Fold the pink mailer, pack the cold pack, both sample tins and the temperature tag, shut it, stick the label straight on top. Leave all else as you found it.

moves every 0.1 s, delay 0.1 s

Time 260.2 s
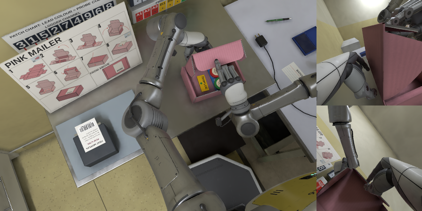C574 R551698345469510594474404501000t517540634i517563637m507548568r488547560e648689331 L542729365528592472408517466039t512487634i516411635m507453580r489456571e492674288

Rt499493500i500504498m500499503r500499503
Rt498491500i499508497m500498505r501497507
Rt498489500i499510496m500499508r501497507
Rt498489500i500511497m500500505r500498507
Rt498489500i500512498m500500503
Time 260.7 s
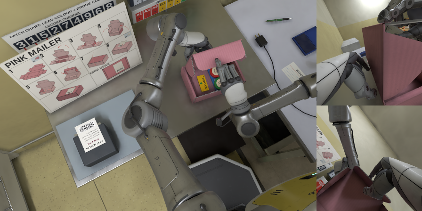C574 R551698345469510594473404501016t515529634i516576634m507547575r489544567e649689331 L542729365527592472408517466039t512487634i516411635m507453580r489456571e492674288

Rt498489500i501512499m500500502r500500503
Rt498489500i501512499m500500504
Rt498489500i501512500
Ri502508501
Rt499497500
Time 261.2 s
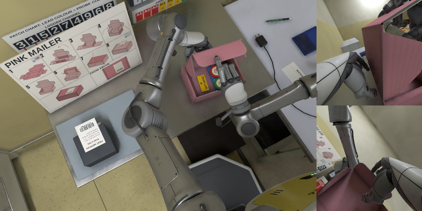C574 R551699345469510594473404502044t512512634i516597633m507547580r489544571e649689331 L542729365528592472408517466039t512487634i516411635m507453580r489456571e491674288

Ri501499502
Rt500501500i499496502
Ri499494502
Ri499493501
Ri500492501
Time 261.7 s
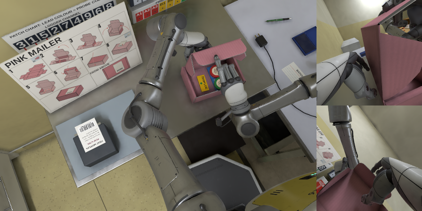C574 R551699345469510594473404502045t512511634i517597635m507547580r489544571e649689330 L542728365528592472408517466039t512487634i516411635m507453580r489456571e491674288

Ri500493500
Ri500493500
Ri500494500
Ri500494500
R500498498499500500500
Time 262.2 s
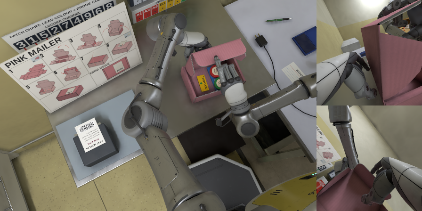C574 R551699345469510594473404501042t512511634i516591635m507547580r489544571e649689331 L542729365528592472408517466039t512487634i516411635m507453580r489456571e491674288

R499493494492500498500
R499487489485500495500
R499483485482500494500i500498500
R499483485482500494500i500499500e501499500
R498483489482500494500e498498502
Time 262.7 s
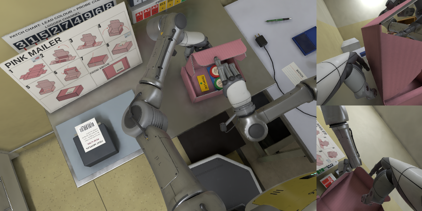C574 R551694341470532590467408521040t512511634i516588635m507547580r489544571e650690330 L542728365528592472408517466039t512487634i516411635m507453580r489456571e492674288

R498483493482500494500i500501500e497498502
R498483497482500494500i500502500e496498503
R498482500482500494500i500503500e494496504
R498482502482500494500e492495506
R498482503482500494500e490494507
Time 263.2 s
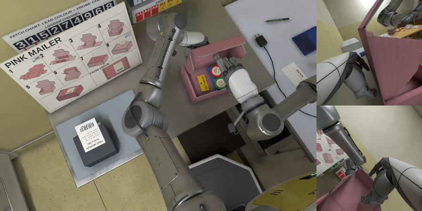C574 R550687339475563574457425550041t512511634i516590635m507547580r489544571e648689331 L542728365528592472408517466039t512487634i516411635m507453580r489456571e492674288

R498483504482500494500e488494507
R498484505482500494500e487493507
R498486507482500494500e487491508
R497487509482500494500e487490508
R496489511482501494500e486491507
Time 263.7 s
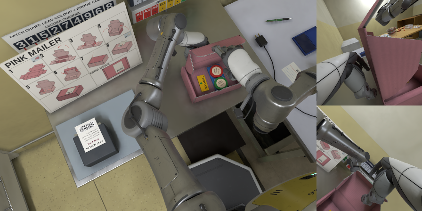C574 R549681341484586549450450571041t512511634i516590635m507547580r489544571e642685334 L542729365528592472408517466039t512487634i516411635m507453580r489456571e491674288

R496490512482500494500e487490507
R496491513482500494500
R496492513482500494500
R495492513482500494500
R495493513482500494500e490482512
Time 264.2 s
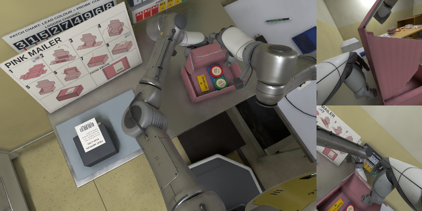C574 R547677347494598518446482582041t512511634i516590635m507547580r489544571e635681338 L542729365528592472408517466039t512487634i516411635m507453580r489456571e492674288

R495493513482500494500e496471519
R497494512483500494500e501467521
R499496507489500497500e503477514
hold
hold
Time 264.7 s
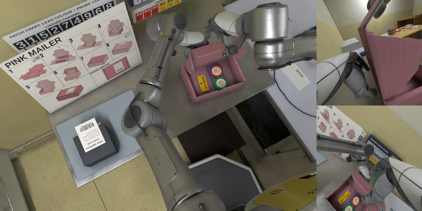C574 R545675352503600492446509584041t512511634i516590635m507547580r489544571e633669345 L542729366528592472408517466039t512487634i516411635m507453580r489456571e491674288

R500499498500500500500
R500499499
hold
hold
hold
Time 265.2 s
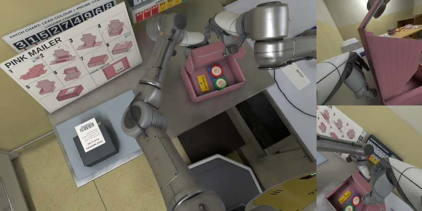C574 R545675352503600491446509584041t512511634i516590635m507547580r489544571e633668345 L542729365528592472408517466039t512487634i516411635m507453580r489456571e491674288

R496507510493500498500e504488507 L500498497500499500500
R492515521487499495500e506475513 L499499496
R490518527483499494500e502472513 L498500497500499500500
R491518525484499495500e495481508
R495513512490500498500
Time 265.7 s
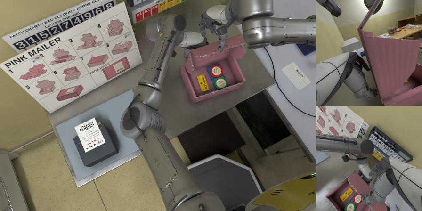C574 R542681360510596473446528580041t512511634i516590635m507547580r489544571e634661349 L541729365528592473408517465039t512487634i516411635m507453580r489456571e491674287

R501508497496500500500 L501498498
R504505488
R505506487
R505509484503500501500
R507511480505500501500
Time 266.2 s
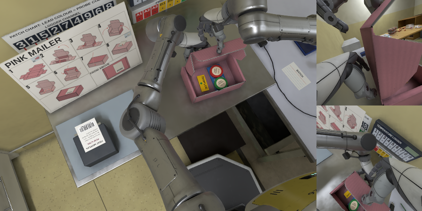C574 R543686358511594468446533578041t512511634i516590635m507547580r489544571e634661349 L542728365528592473408517465039t512487634i516411635m507453580r489456571e490675287

R508512477505500502500
R508512476505500502500
R508512476505500502500
R508512477506501501500
R508512482507504501500
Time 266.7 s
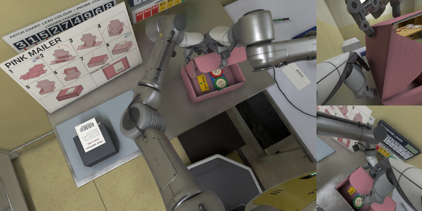C574 R546692347508597477445523581041t512511634i516591635m507547580r489544571e639669345 L542728365528592473408517465039t512487634i516411635m507453580r489456571e490675287

R507513486509506501500t500501500i500496500
R506512489511508501500t500506500i500492500m500500498r500500498
R506512490511508502500t500506500m500500496r500500497
R505512492511506503500t500506500i500493500r500500497
R504513493511502505500t500506500i500494500m500500497r500500497
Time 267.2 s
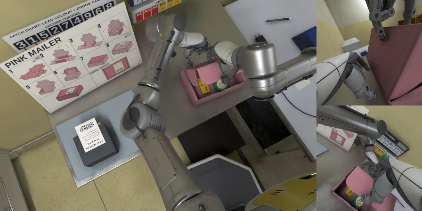C574 R549698342503600494455507589038t512513634i516587635m507547577r489544569e641676341 L541728365528592473408517465039t512487634i516411635m507453580r489456571e490675287

R503514494511500505500t500505500m500500497r500500497
R503514495511500506500t500503500i500499500m500500497
R502519497511500506500t500501500r500501499
R501523500510500505500i501501500m500500501r500501500
R500525501508500504500t500500499m500500502r500500502e511515487
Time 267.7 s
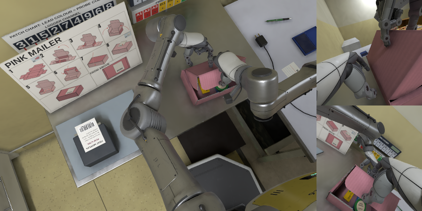C574 R550706340493599513456485589036t512513634i516584635m507547573r489544565e646682337 L542728365528592473408517465039t512487634i516411635m507453580r489456571e490675287

R499523502506500503500i500501500m500500503
R499519503502500501500t500501500i500501500m500500503r500499502
R499515504m500500504r500500502
R500511502499500499500m500500503
R501509499t501504500
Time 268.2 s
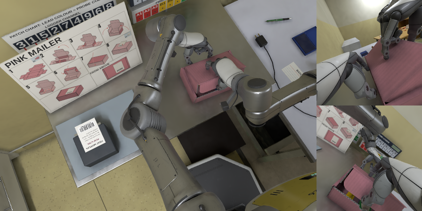C574 R550715341490598519457479588043t512508634i516588635m507547577r489544568e650687332 L541728365528592473408517464039t512487634i516411635m507453580r489456571e490675287

R502509496500500500500i500498500r500500501
R503510494t501508500i500493500m500500499r500500499
R502508495t501511500i501491500m500500497r500500497 Li501501500
Rt501509500
Rt500506500i500492500m500500497r500500497
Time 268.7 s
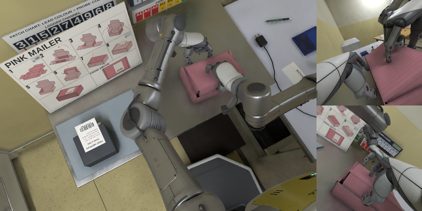C574 R550718340490598519457478588040t512511634i516589635m507547576r489544567e651689330 L542728365528592473408517464039t512487634i516411635m507453580r489456571e490675287

Rt500505500i500493500m500500497r500501497 Li501501501
Rt500504500
Rt500504500i501494500r500501500
Rt500504500r500500501
R501502499496498497500t500504500m500500501
R501503498491497494500t499504500
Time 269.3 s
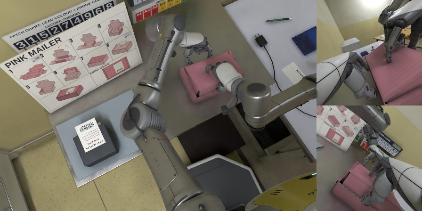C574 R550718339489598519457478587041t512511634i516589635m507547573r489545565e651689330 L542728365528592473408517464039t512487634i516411636m507453580r489456571e490675287

R501503497489497493500t499504500
R501502498488497493500t500505500e496490509
R501501498489496493500 Li500501499
R501501500489496494500t500503500i500495500
R500502501489496494500t500501500i500497500m500500501r500500501
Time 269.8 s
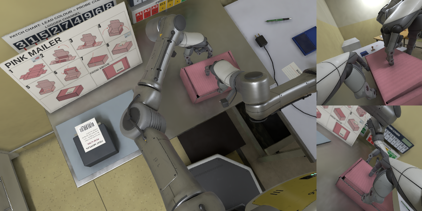C574 R551719338499600502450498587038t513514634i516588636m507547574r489545565e650685334 L542728365528592473408517464039t512487634i517412636m507453580r489456571e490675287

R500501501489497494500t500496500i500504500m500500507r500499506 Li500499500
R500500500493498496500t499495500i500506500
Ri500506500
Ri500506500
hold
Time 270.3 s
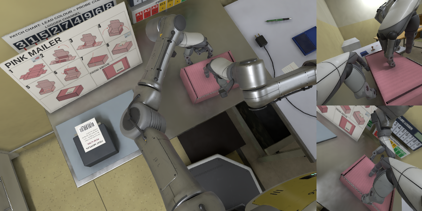C574 R552720338507599488447514584040t512511634i516589635m507547580r489544571e648683336 L542729365528592473408517464038t512487634i517412635m507453580r489456571e490675287

R500498499
R501492497 Li499499500
R505489491i500501500
R516493477i500498500
R522501468
